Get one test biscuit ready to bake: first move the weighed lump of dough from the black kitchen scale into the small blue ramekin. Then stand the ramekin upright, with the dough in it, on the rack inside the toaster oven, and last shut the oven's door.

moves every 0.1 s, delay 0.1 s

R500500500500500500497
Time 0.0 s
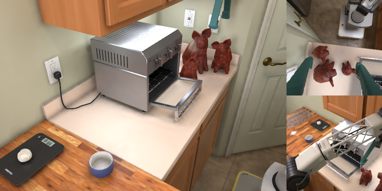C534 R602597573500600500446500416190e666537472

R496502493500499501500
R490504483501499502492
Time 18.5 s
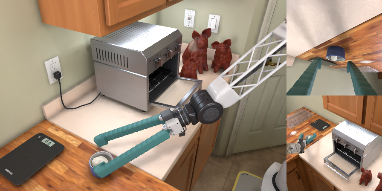C534 R457663394410542486516501401116e649536426

hold
R501507500
R501514500
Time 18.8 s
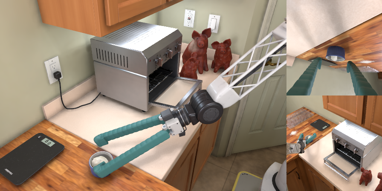C534 R457663394410542486516501401116e649536426

R501518500
R502517501
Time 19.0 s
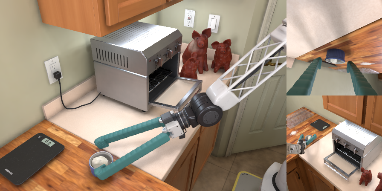C534 R457667394410542486516501401116e647537425

R502516501
R501513500
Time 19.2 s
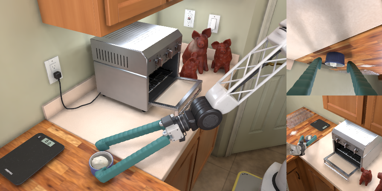C534 R458670394410542486516501401116e645538425

R500508500
hold
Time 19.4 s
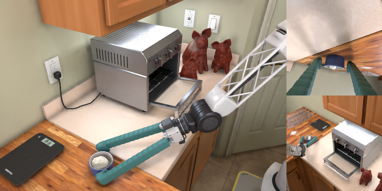C534 R458673394410542486516501401116e643538425

hold
R501500500500500500465
hold
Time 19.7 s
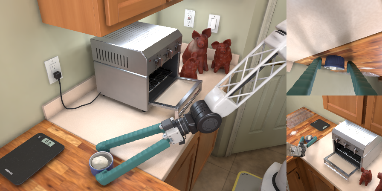C534 R458673394410542486516501401116e642538424

hold
hold
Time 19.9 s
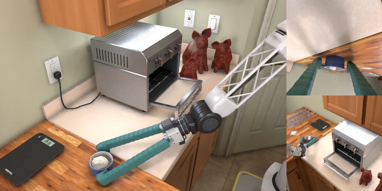C534 R458673394410542486516501401115e642538424

R500499500
hold
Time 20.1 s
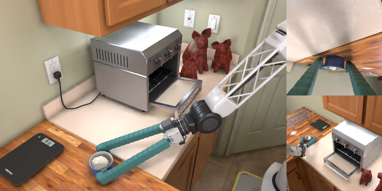C534 R458673394410542486516501401100e642538424

hold
hold
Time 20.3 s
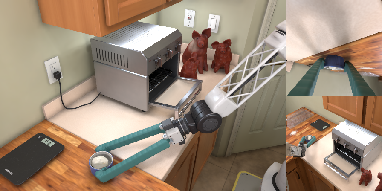C534 R458673394410542486516501401089e642538424

R500499500
R500492500
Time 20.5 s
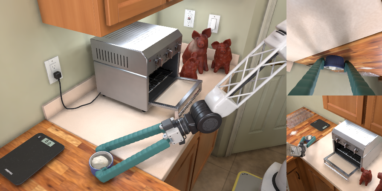C534 R458673394410542486516501401089e642538424

R500484500
R500477500
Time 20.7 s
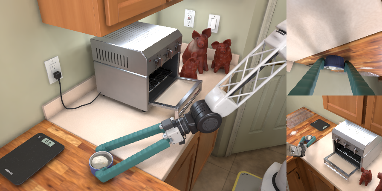C534 R458672394410542486516501401089e643538425

R500474500
R501477501
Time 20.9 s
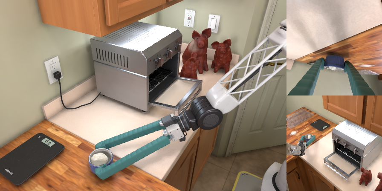C534 R458668394411542486516501401089e646537425

R501483501
R499492500
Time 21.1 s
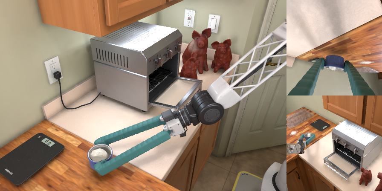C534 R458663394411542486516501401089e650536426

R500496500
hold
